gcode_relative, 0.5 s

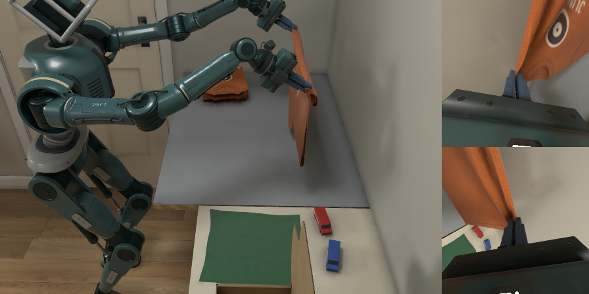R 770 -173 1194, 85 1 -53, 53 -1 85, 4. L 771 252 1191, 84 -1 -54, -54 -1 -84, 4. Base. Camera 588 -1235 1799, -4 79 -61, 100 4 -2

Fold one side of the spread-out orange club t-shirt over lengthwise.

T1 G91 G1 X-26.5 Y-1.8 Z-34.2 A-0.2 B2.3 C0.1 S0.0
T2 G91 G1 X-26.6 Y-0.4 Z-32.4 A0.0 B2.2 C0.1 S3.6
